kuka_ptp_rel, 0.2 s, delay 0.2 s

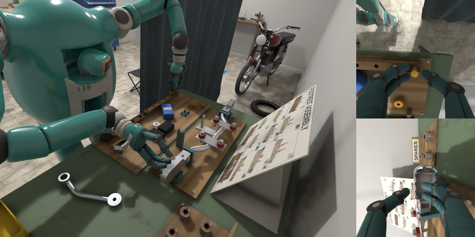R joints 66 41 -82 115 158 88 99, 548 -77 928, 98 2 -17, -17 -1 -98, 23, tips 0 -21 145, 12 20 146, -12 20 146. L joints 53 109 -62 137 88 -63 -44, 278 381 893, 1 1 -100, -1 100 0, 24, tips 0 21 145, 12 -21 146, -12 -19 146. Torso joints 472. Base. Camera 762 -406 1346, -41 71 -57, 83 55 9

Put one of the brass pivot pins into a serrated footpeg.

R: PTP_REL {A1 -0.28, A2 -0.12, A3 -0.04, A4 0.62, A5 -0.31, A6 0.65, A7 -0.28}
R: GRIP(25.3)
L: GRIP(11.9)
L: SET_thumb({thumb_x 0.0, thumb_y -2.5, thumb_z 0.0})
L: SET_index({index_x 0.0, index_y 2.3, index_z 0.0})
L: SET_middle({middle_x 0.0, middle_y 2.3, middle_z 0.0})
